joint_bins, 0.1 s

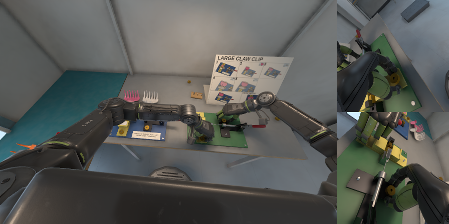R joints 45 59 -58 84 105 -64 -72, 449 -296 34, -1 0 -100, 16 99 0, 32, tips 15 23 124, 23 70 125, 6 70 125, -10 40 66, -21 39 59. L joints 60 7 -91 94 63 -51 -6, 326 -156 33, 0 1 -100, 4 100 1, 31, tips 15 -23 125, 24 -70 125, 6 -70 125, -10 -41 65, -22 -40 59. Torso joints 454. Base. Head 5 56. Camera 94 3 611, 55 5 -83, 9 -100 0

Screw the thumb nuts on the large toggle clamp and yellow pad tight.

133 120 127 117 128 110 107 86 128 128 128 128 128 128 128 128 128 128 128 128 128 128 128 122 127 130 135 102 116 161 85 128 128 128 128 128 128 128 128 128 128 128 128 128 128 128 128 128 128 128 128 128
